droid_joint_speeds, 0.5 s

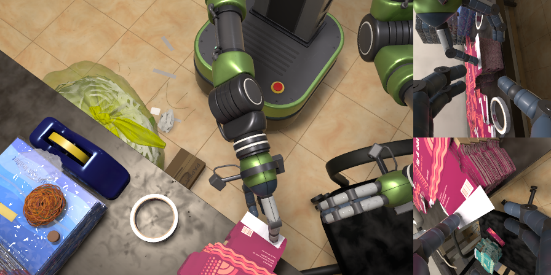R joints -40 43 54 43 -20 137, 684 347 61, 39 54 -75, -44 -60 -67, 55, tips 0 -37 146, 12 35 146, -12 36 146. L joints 40 22 99 33 -109 -61, 610 428 100, 77 -56 -31, -25 17 -95, 39, tips 0 29 145, 12 -27 146, -12 -27 147. Torso joints 433. Camera 842 321 836, -27 -20 -94, -60 80 1

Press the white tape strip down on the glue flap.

[0.00, 0.01, 0.03, -0.08, -0.03, 0.08, 0.56, 0.000, 0.000, 0.000, 0.000, 0.000, 0.000, 0.000, 0.000, 0.000, 0.00, 0.00, 0.00, 0.00, 0.00, 0.00, 0.69, 0.000, 0.000, 0.000, 0.000, 0.000, 0.000, 0.000, 0.000, 0.000, 0.000]
